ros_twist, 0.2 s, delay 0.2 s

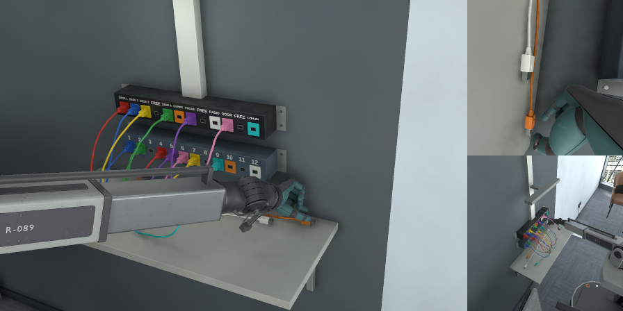R 849 -358 35, 42 -66 -62, 85 53 1, 10, tips 15 28 122, 15 68 123, 6 36 87, -9 31 78, -18 33 70. Base. Camera -254 -810 820, 76 45 -46, 49 -87 -5

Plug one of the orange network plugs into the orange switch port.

twist: {linear: {x: -0.001, y: 0.001, z: -0.046}, angular: {x: 0.00, y: 0.00, z: 0.00}}
gripper: {position: 0.010}
thumb: {thumb_x: 0.000, thumb_y: 0.000, thumb_z: 0.000}
index: {index_x: 0.000, index_y: 0.000, index_z: 0.000}
middle: {middle_x: 0.000, middle_y: 0.000, middle_z: 0.000}
ring: {ring_x: 0.000, ring_y: 0.000, ring_z: 0.000}
little: {little_x: 0.000, little_y: 0.000, little_z: 0.000}
cmd_vel: {linear: {x: 0.000, y: 0.000}, angular: {z: 0.00}}
